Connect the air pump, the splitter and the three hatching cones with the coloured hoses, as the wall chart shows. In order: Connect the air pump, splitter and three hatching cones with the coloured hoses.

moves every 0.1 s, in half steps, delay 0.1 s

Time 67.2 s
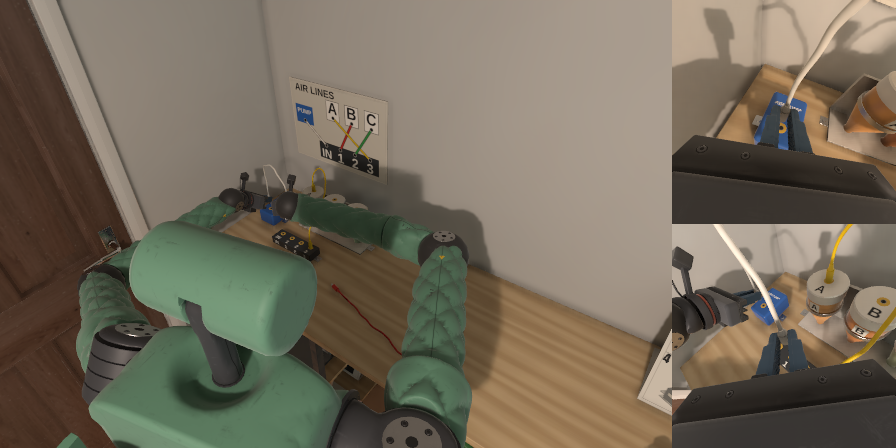C538 R445728573485558580598500518013e551681447 L420749617543550575587500450012e328712468

L504514493
L503510495
L502510496
L502510496
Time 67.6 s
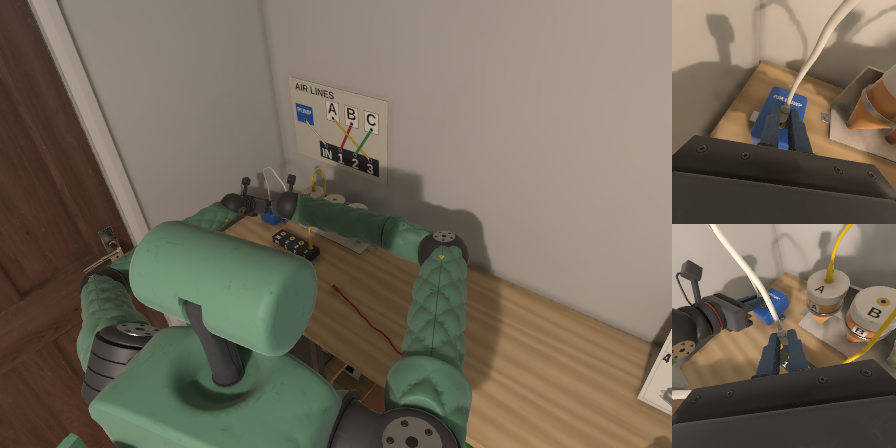C538 R445728573485558580598500518013e551681447 L421753616543549575587500450012e329714467

L500512496
L500516496
L500518496
L502520496
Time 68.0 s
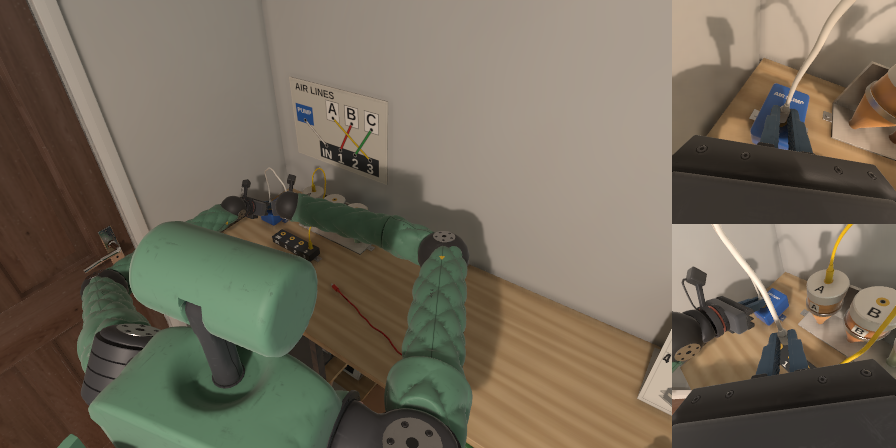C538 R445728573485558580598500518013e551681447 L421755616544548576587500450012e330715467

hold
L502514496
hold
hold
L502504496
